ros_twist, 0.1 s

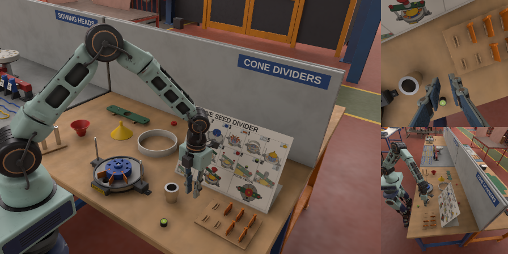R 430 -302 962, -1 0 -100, -10 -99 0, 23. Base. Camera -275 -724 1714, 72 46 -52, 56 -83 5

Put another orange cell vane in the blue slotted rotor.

twist: {linear: {x: 0.121, y: -0.204, z: -0.004}, angular: {x: 0.04, y: -0.01, z: 0.19}}
gripper: {position: 0.023}
cmd_vel: {linear: {x: 0.000, y: 0.000}, angular: {z: 0.00}}
